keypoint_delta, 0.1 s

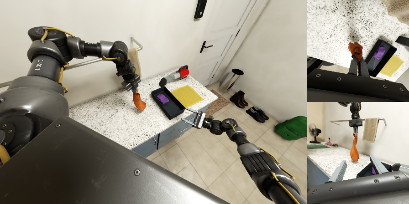R 216 600 364, -90 -9 42, 42 -38 82, 70. L -123 511 492, 10 99 13, 69 -17 71, 5. Base. Head 25 52. Camera 1039, 0 79 62, 100 0 0

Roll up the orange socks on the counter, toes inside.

R500500500 L499499498498501496502500505 B500500500 E499500
